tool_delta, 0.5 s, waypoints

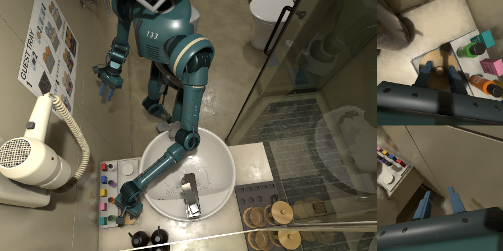R -370 930 580, -42 74 -53, -79 0 62, 35. L -234 1073 63, -21 92 -33, -86 -2 50, 36. Base. Camera 1912, 3 91 42, 100 -3 0

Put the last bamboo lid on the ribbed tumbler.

R500500501 L498500503500500500493 B500500500
